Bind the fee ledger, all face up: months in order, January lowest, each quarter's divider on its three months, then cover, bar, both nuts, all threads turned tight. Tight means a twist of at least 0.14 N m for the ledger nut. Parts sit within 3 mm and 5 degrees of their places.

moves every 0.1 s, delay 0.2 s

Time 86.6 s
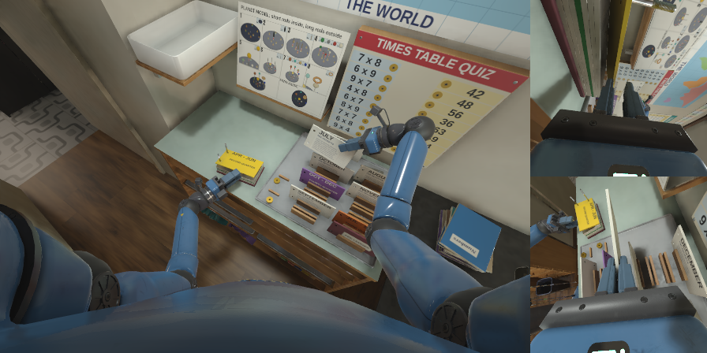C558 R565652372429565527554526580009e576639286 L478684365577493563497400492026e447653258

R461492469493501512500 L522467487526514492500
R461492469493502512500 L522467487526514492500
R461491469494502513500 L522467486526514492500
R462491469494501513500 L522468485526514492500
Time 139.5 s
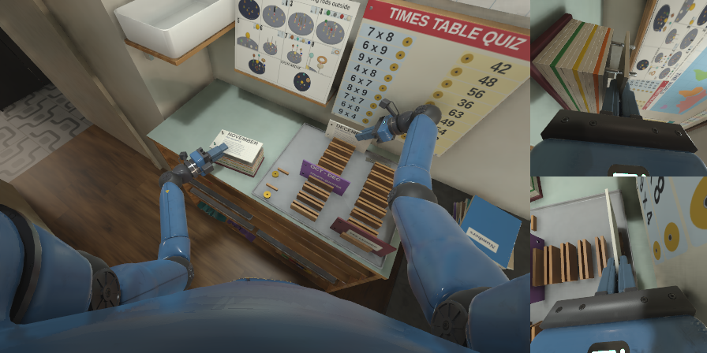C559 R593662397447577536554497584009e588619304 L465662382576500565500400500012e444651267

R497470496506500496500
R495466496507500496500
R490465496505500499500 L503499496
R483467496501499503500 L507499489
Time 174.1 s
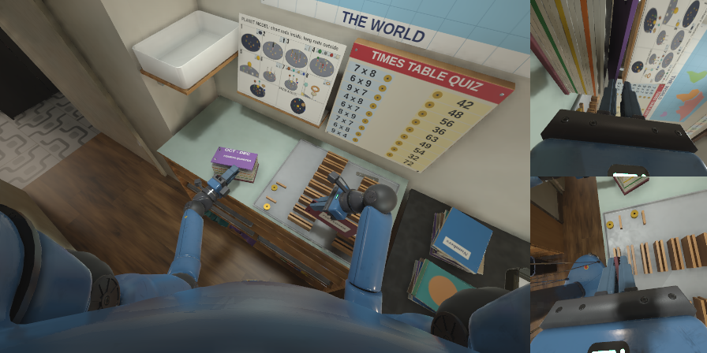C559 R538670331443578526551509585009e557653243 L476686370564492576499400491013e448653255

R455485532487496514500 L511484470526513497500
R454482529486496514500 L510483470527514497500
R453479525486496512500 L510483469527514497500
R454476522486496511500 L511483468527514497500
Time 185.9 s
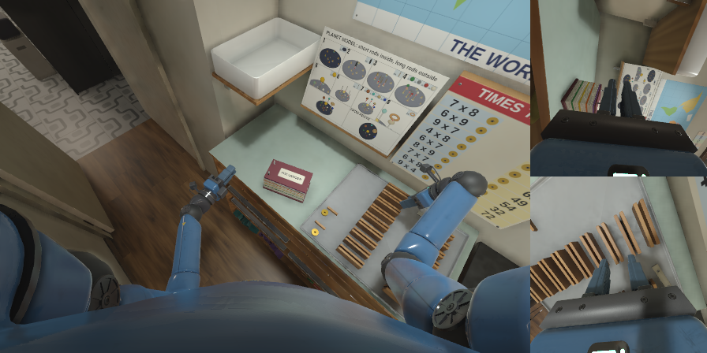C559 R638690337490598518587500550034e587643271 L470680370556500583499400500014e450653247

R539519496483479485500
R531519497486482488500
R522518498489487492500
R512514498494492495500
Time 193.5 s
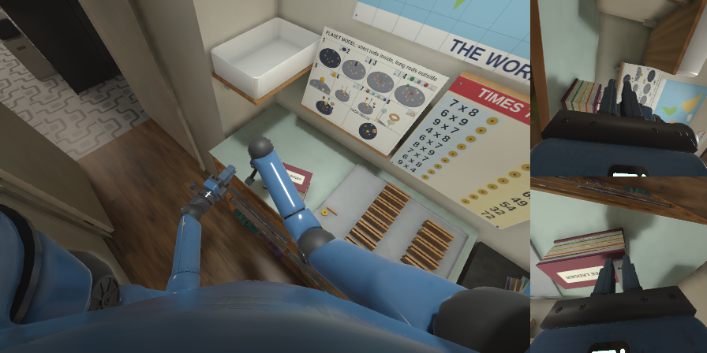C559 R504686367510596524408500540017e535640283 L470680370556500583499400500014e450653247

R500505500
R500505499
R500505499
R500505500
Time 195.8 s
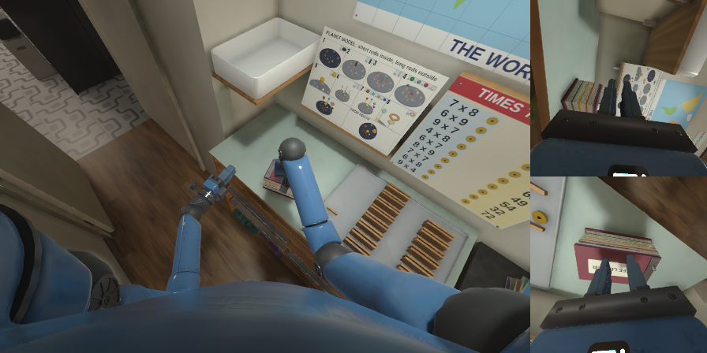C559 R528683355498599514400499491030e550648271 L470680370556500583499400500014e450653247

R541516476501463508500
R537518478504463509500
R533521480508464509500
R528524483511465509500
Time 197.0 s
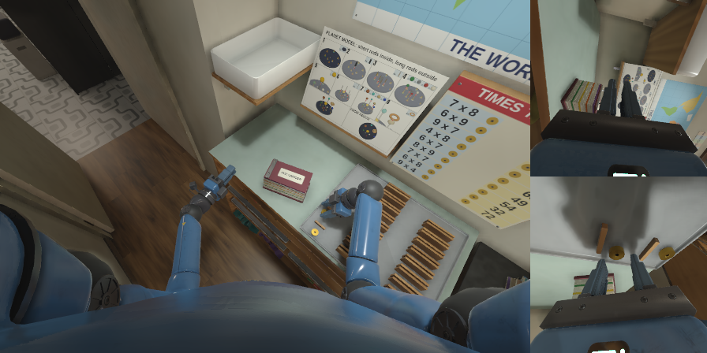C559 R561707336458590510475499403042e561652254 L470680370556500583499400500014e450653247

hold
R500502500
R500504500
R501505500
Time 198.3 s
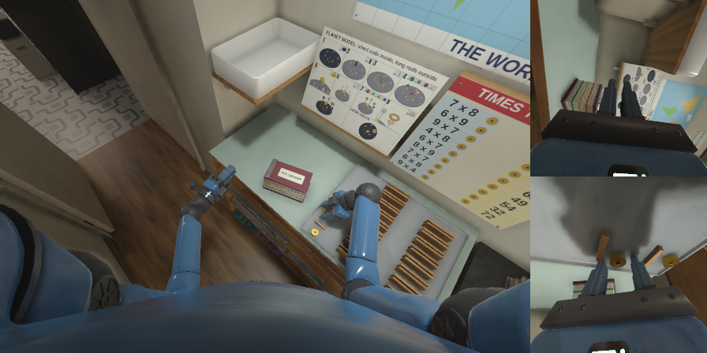C559 R561711336459591511475500403042e561652254 L470680370556500583499400500014e450653247

R500500500500500500460
R500500500499500500460
R500500500499500500465
R500500500
hold
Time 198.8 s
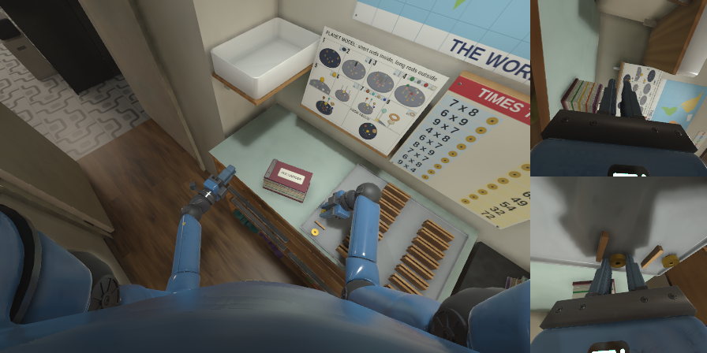C559 R561711336459591510475500403027e561652254 L470680370556500583499400500014e450653247

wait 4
R500495500
R498487501500499500500
R494475505500496500500
R488464510500492500500
R480459517501487499500
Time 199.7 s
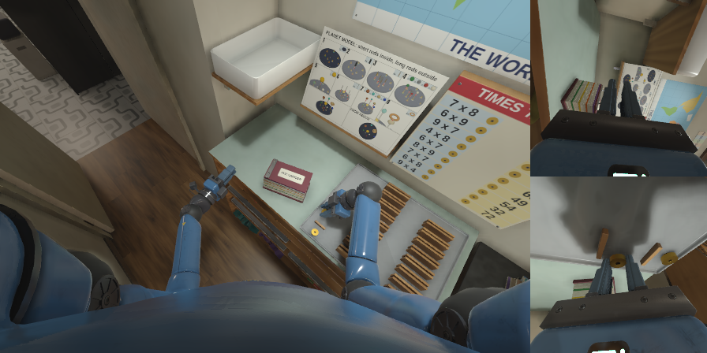C559 R560708336459591510476500403027e561652254 L470680370556500583499400500014e450653247

R472458524501482499500
R467462530502480499500
R464467533503481500500
R461472534505481500500
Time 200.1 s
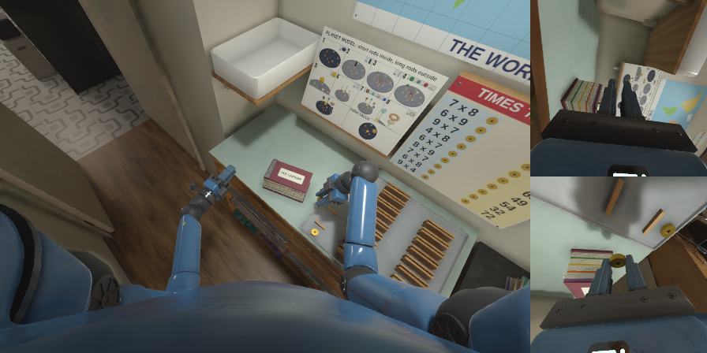C558 R550689345459591502499501400027e561649269 L470680370556500583499400500014e450653247

R459476534505479500500
R455481531504477500500
R451485526502476500500
R448492518499473499500
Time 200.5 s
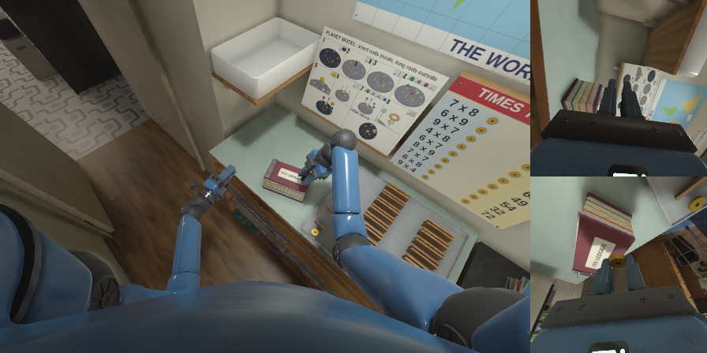C559 R535679358460592496526507404027e557643283 L470680370556500583499400500014e450653247

R449499511497471499500
R456510505495474499500
R466517500495479499500
R481516497497487499500
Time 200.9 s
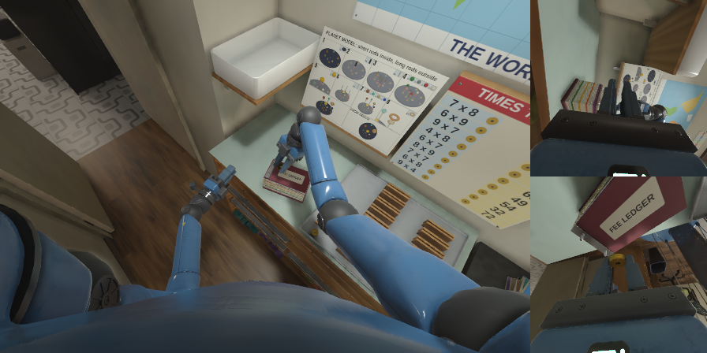C559 R510676367467591476567504425027e543625305 L470680370556500583499400500014e450653247

R493512498499495499500
hold
R501501499
hold
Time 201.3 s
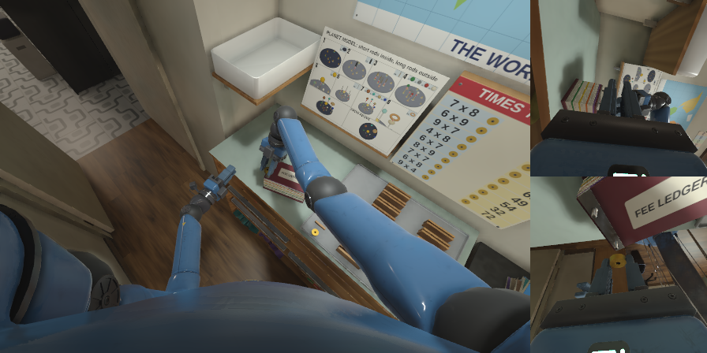C559 R503682367474591467578500437027e539619309 L470680370556500583499400500014e450653247

hold
R500500500
R501500502
R503500504
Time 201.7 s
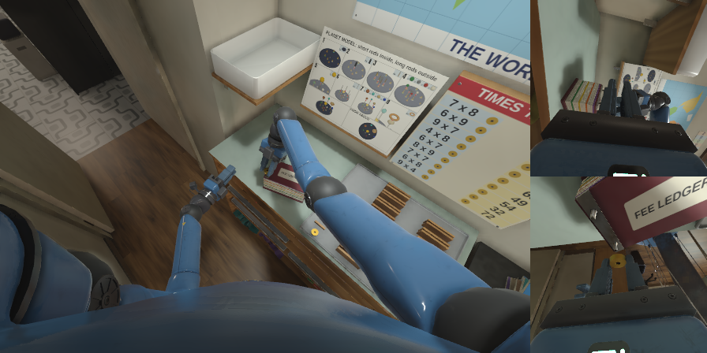C559 R502682367474591467578500437027e538619309 L470680370556500583499400500014e450653247

R504500504
R504500504
R502501503
R501503501
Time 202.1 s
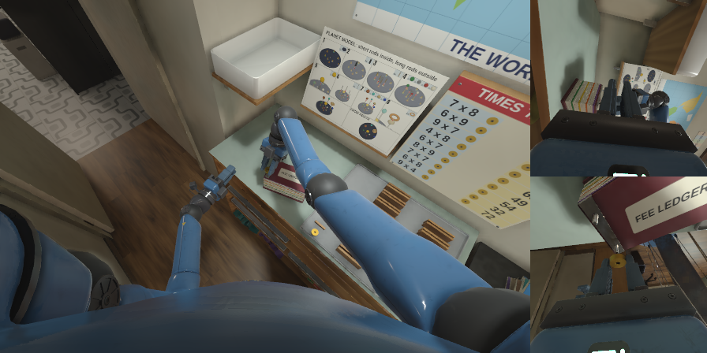C559 R503683368474591467578500437027e539618311 L470680370556500583499400500014e450653247

R500504500
R500505500
R500505500
R501505500
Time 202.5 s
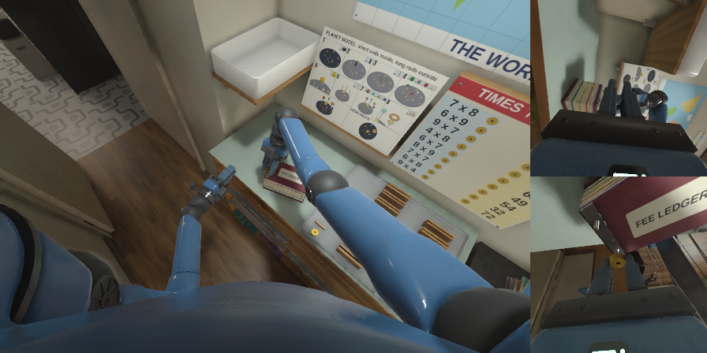C559 R504684369474591467578500437027e539616312 L470680370556500583499400500014e450653247

R500505500
R500503500
hold
hold
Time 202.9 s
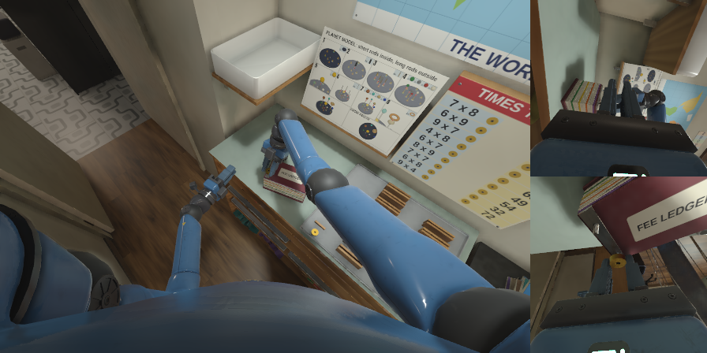C559 R504687369474591467578500437027e539615312 L470680370556500583499400500014e450653247

R501500500500500500511
hold
hold
hold
hold
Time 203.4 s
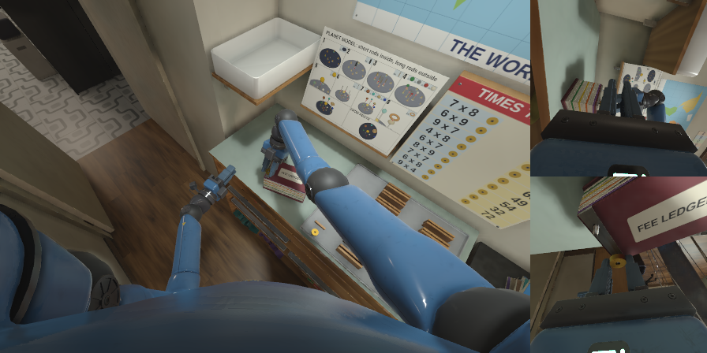C559 R504687369474591467578500437034e539615313 L470680370556500583499400500014e450653247

hold
R499500499501495499500
R500500499505488497500
R501500500510480495500
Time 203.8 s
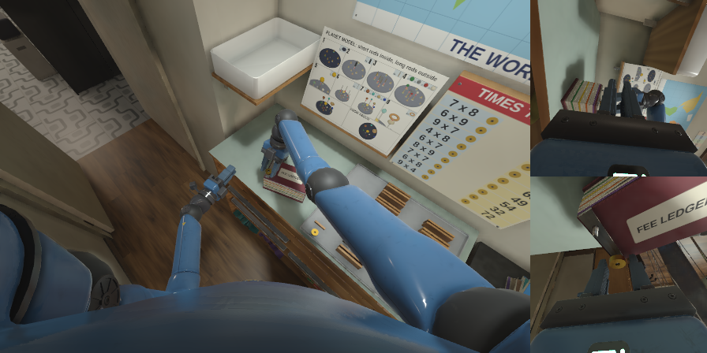C559 R504687369475591467580500440038e538614313 L470680370556500583499400500014e450653247

R502501500514471493500
R502502501517466494500
R502502502518465496500
R502502503517469498497
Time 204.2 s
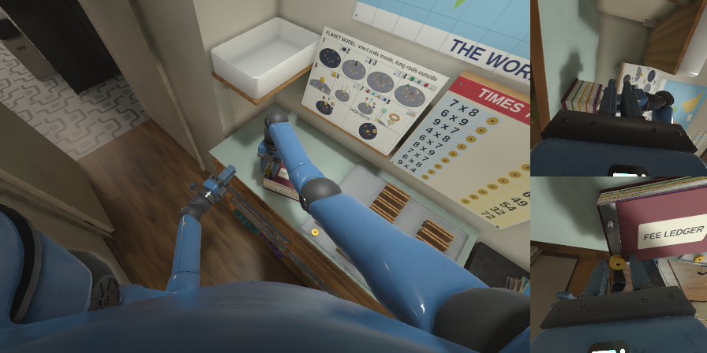C559 R505687369494598480597501476038e535622305 L470680370556500583499400500014e450653247

R501501503513476499500
R500501502508485500462
R500501502503493500500
hold
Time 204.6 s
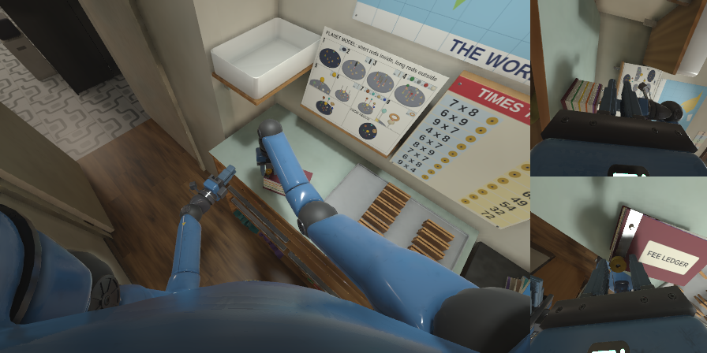C558 R505688370500600499599500514038e535631296 L470680370556500583499400500014e450653247

hold
hold
hold
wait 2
R501499500500524500500
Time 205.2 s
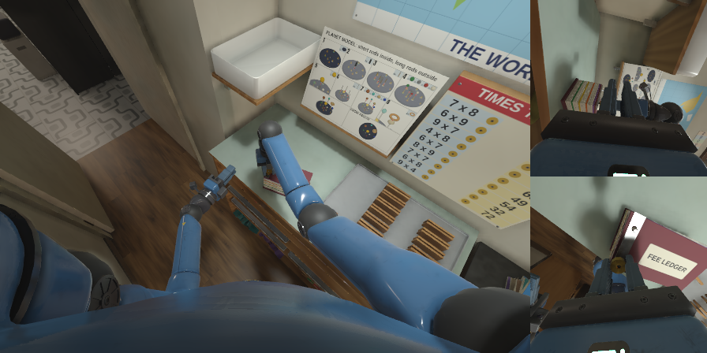C558 R505688370500600499599500515027e535631296 L470680370556500583499400500014e450653247

R501499500500547500500
R501500500500553500500
R500500500500554500500
R501500500500555499500
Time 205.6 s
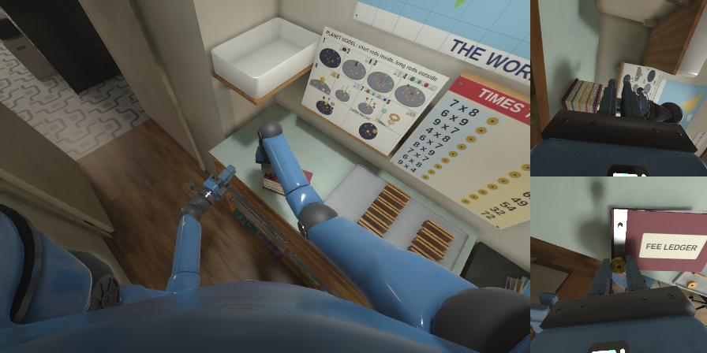C559 R505688370500600499596500471027e535631296 L470680370556500583499400500014e450653247

R501500500500555499500
R501500500500554499500
R501500500500554500500
R501500500500554500500
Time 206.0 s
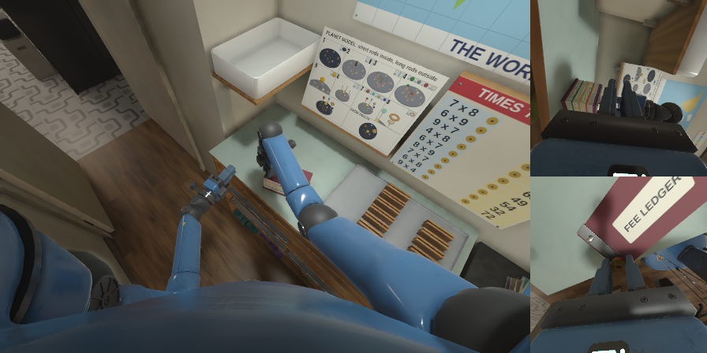C559 R505688370500600500543500410027e535631296 L470680370556500583499400500014e450653247

R501500500500554499500
R501500500500555499500
R501500500500555500500
R501500500500554500500
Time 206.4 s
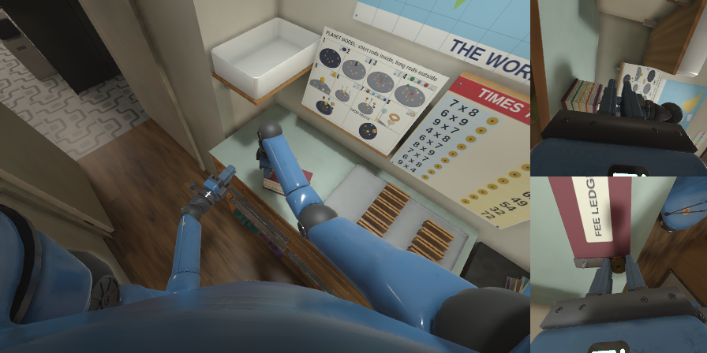C559 R505688370500600500463500407027e535631296 L470680370556500583499400500014e450653247

R501500500500554500500
R501500500500554500500
R501500500500555500500
R501500500500555500500
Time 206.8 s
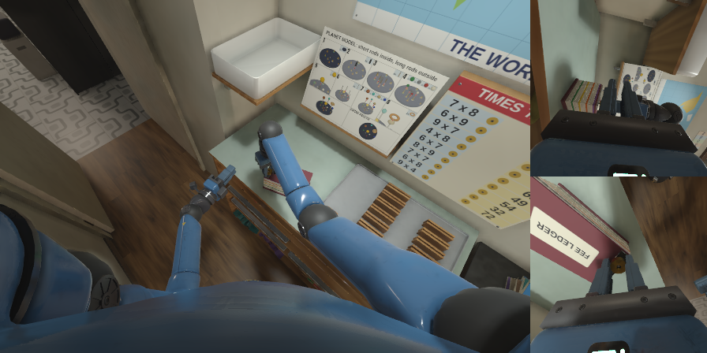C559 R505688370500600500406500465027e535631296 L470680370556500583499400500014e450653247

R501500500500554500500
R501500500500554500500
R501500500500554500500
R501500500500555500500
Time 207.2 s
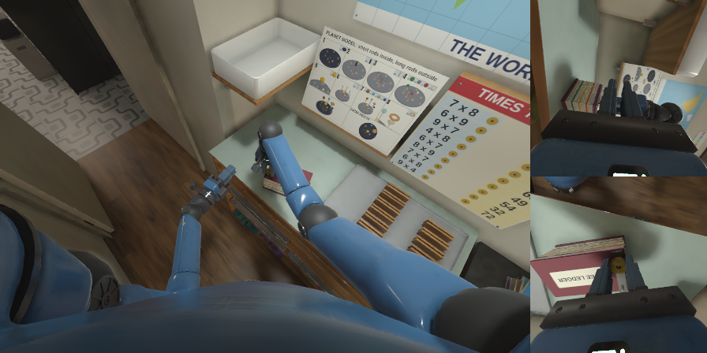C559 R505688370500600500411500546027e535631296 L470680370556500583499400500014e450653247

R500500500500555500500
R500500500499554500500
R501500500499554500500
R501500500500554500500
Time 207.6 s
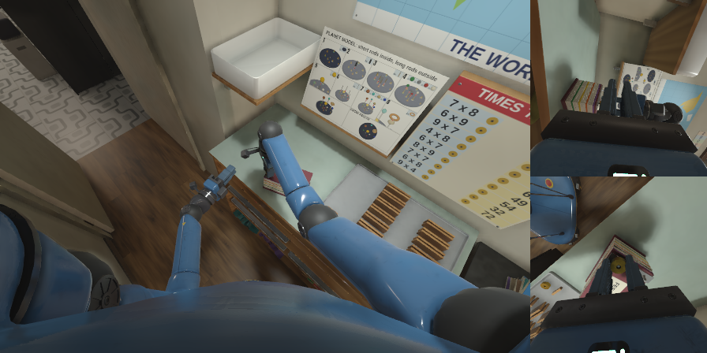C559 R505688370500600500474500597027e535631296 L470680370556500583499400500014e450653247

R501500500500555499500
R501500500500555499500
R500500500500551500510
R500500500500532500509
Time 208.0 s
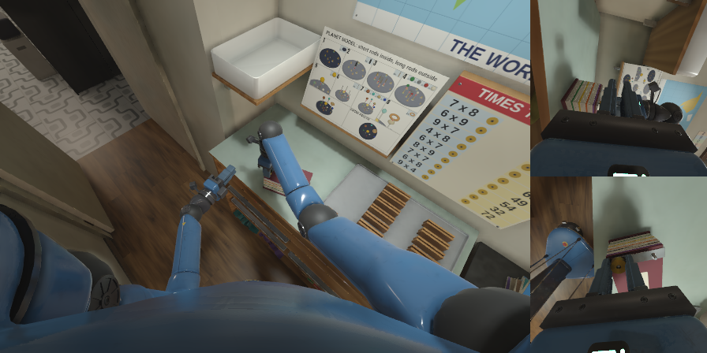C559 R505688370500600500554500584027e535631296 L470680370556500583499400500014e450653247

R501500500500512500500
hold
hold
hold
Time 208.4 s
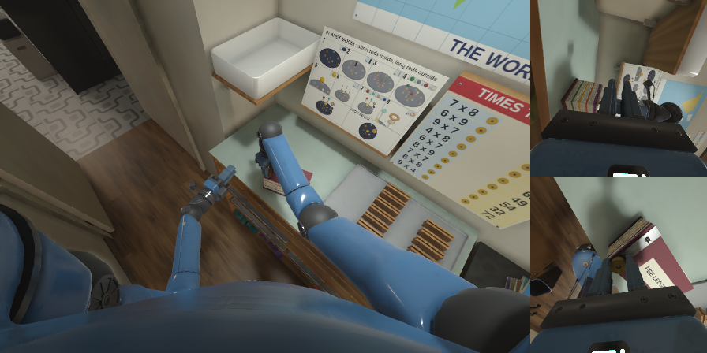C559 R505688370500600500582501557033e535631296 L470680370556500583499400500014e450653247

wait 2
R499499500
hold
R499499500
R499499499
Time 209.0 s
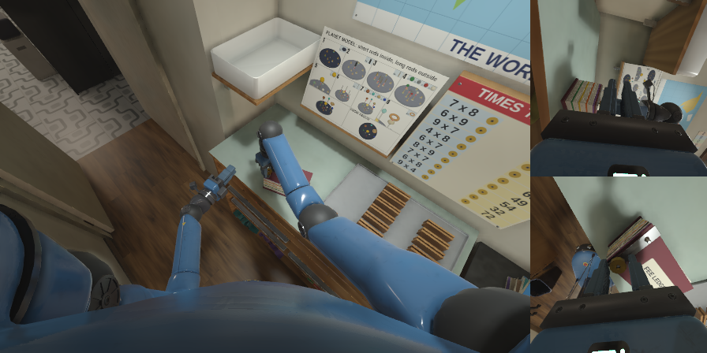C559 R505688370500600500582500557036e535631296 L470680370556500583499400500014e450653247

hold
hold
hold
R500500500500478500500
R500500500500455500500
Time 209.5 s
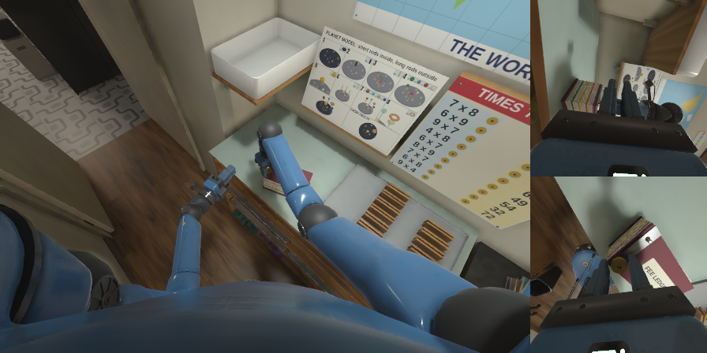C559 R505688370500600500582500557036e535631296 L470680370556500583499400500014e450653247

R500499500500447500500
R500499500500446500500
R500500500500446500500
R500500500500447500500
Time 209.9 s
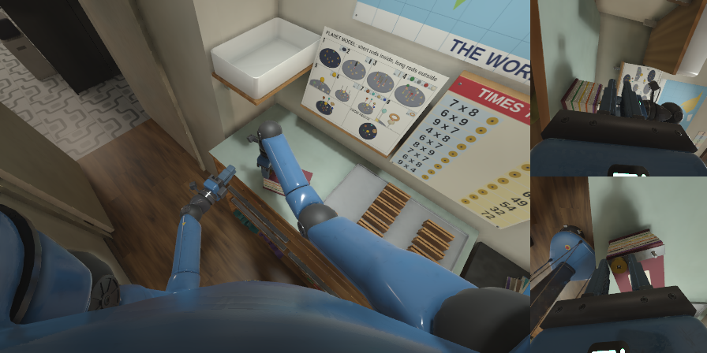C559 R505688370500600500541500591036e535631296 L470680370556500583499400500014e450653247

R500500500500447500500
R500500500500446501500
R500500500500446501500
R500499500500447500500
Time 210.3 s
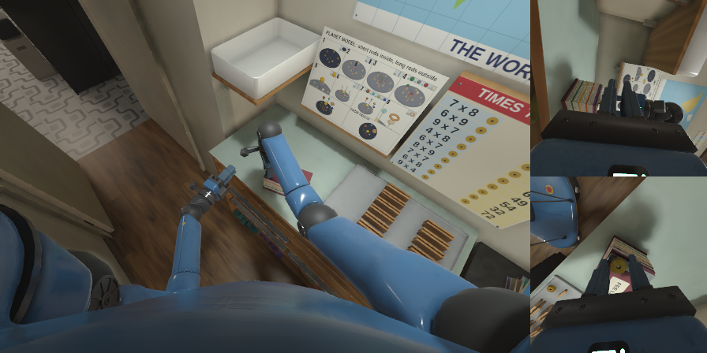C559 R505688370500600500452500588036e535631296 L470680370556500583499400500014e450653247

R500499499500447500500
R500500499500446500500
R500500500500446500500
R500500500500447500500
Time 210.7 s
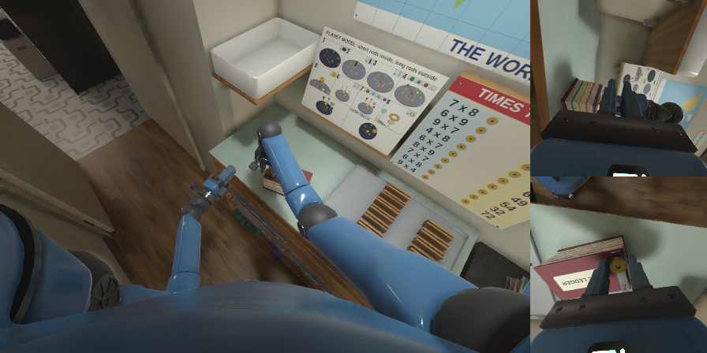C559 R505688370500600500406500535036e535631296 L470680370556500583499400500014e450653247

R500499500500447500500
R500500500500446500500
R500500500500446500500
R500500500500447500500
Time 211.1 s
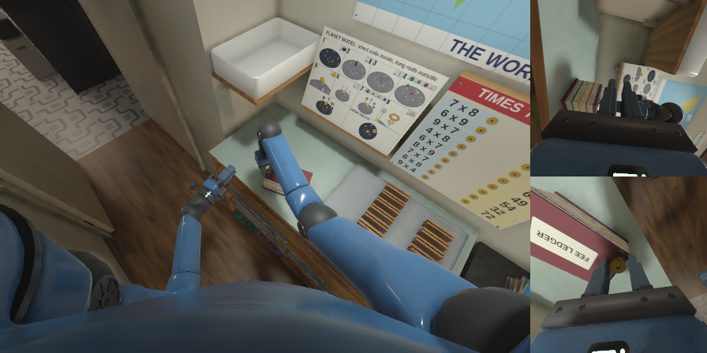C559 R505688370500600500410500455036e535631296 L470680370556500583499400500014e450653247

R500499500500447500500
R500499500500446500500
R500500499500446501500
R500500499500447501500
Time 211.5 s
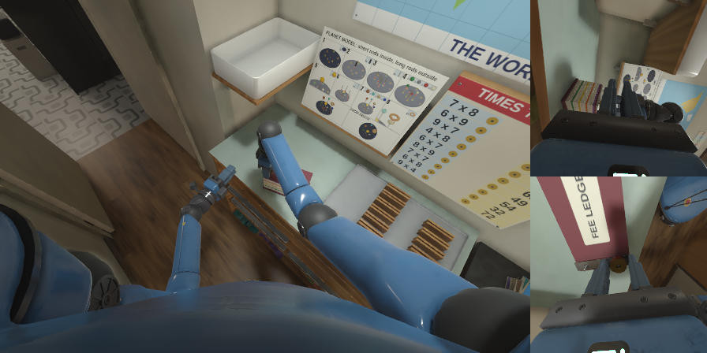C559 R505688370500600500472500404036e535631296 L470680370556500583499400500014e450653247

R500500500500447500500
R500499500500446500500
R500499500500446500500
R500500500500447500500
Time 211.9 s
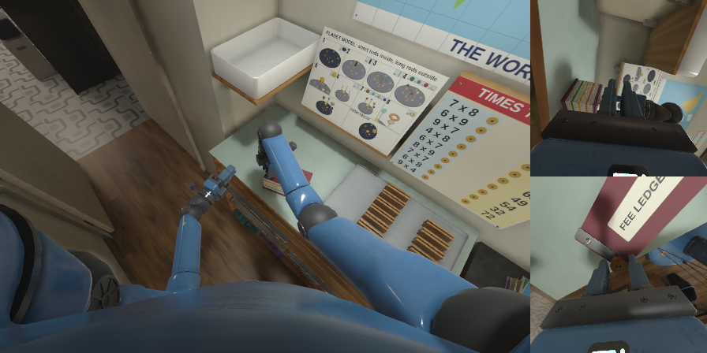C559 R505688370500600500559500419036e535631296 L470680370556500583499400500014e450653247

R500500500500447500500
R500500500500450500465
R500500500500468501500
R500499499500487501500
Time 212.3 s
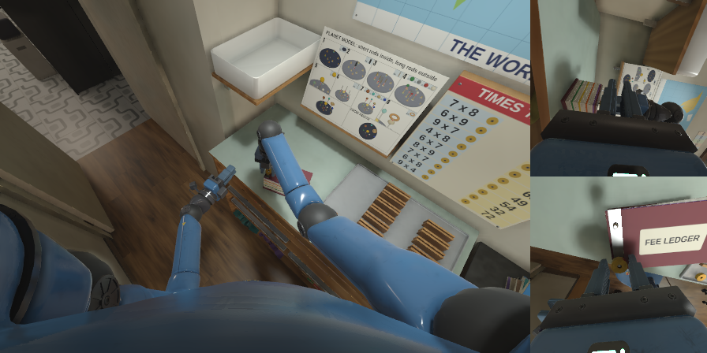C559 R505688370500600499599500488036e535631296 L470680370556500583499400500014e450653247

hold
R500500500
hold
hold
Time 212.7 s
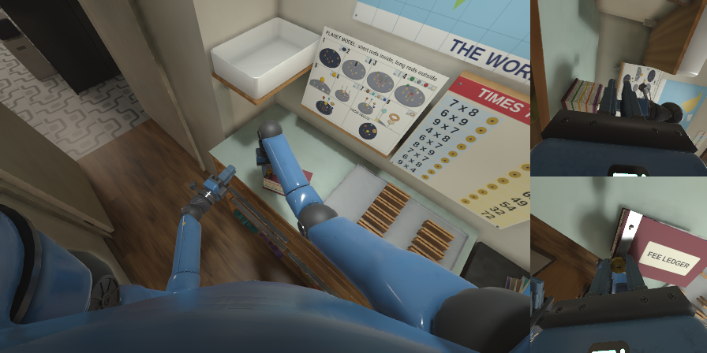C559 R505688370500600499600500508026e535631296 L470680370556500583499400500014e450653247

hold
hold
R499500500500523500500
R499500500500546500500
R499500500500553500500
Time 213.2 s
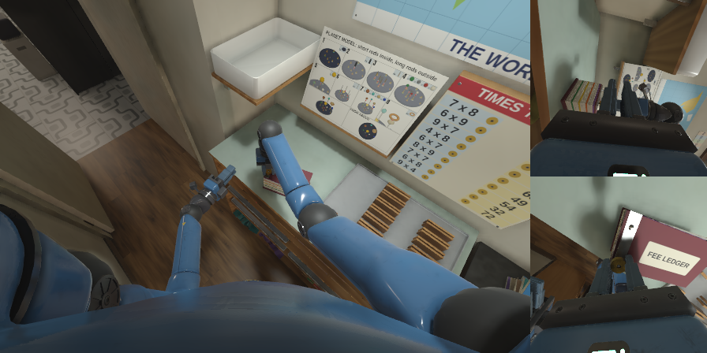C559 R505688370500600499600500503026e535631296 L470680370556500583499400500014e450653247

R499500500500554499500
R499500500500555499500
R499500500500555500500
R499500500500554500500
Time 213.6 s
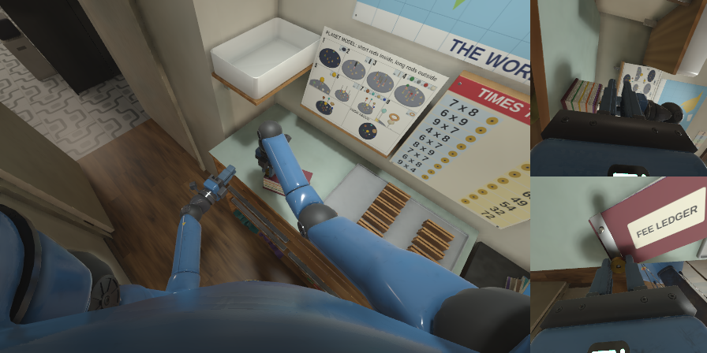C559 R505688370500600500564500424026e535631296 L470680370556500583499400500014e450653247

R499500500500554500500
R499500500500554500500
R499500500500555500500
R499500500500554500500
